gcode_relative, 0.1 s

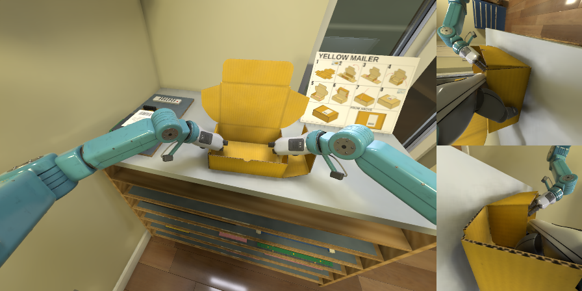R 624 -84 917, 72 8 -69, -17 98 -6, 0, tips 16 41 124, 23 54 126, 5 53 124. L 593 144 907, 67 8 -73, -5 100 5, 6, tips 15 -38 124, 22 -59 125, 4 -60 125. Base. Head 14 43. Camera 168 20 1315, 71 18 -68, 25 -97 0

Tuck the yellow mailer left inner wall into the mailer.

T1 G91 G1 X0.2 Y0.3 Z-3.5
T2 G91 G1 X0.0 Y0.0 Z0.0 A0.0 B0.0 C0.0 S0.0
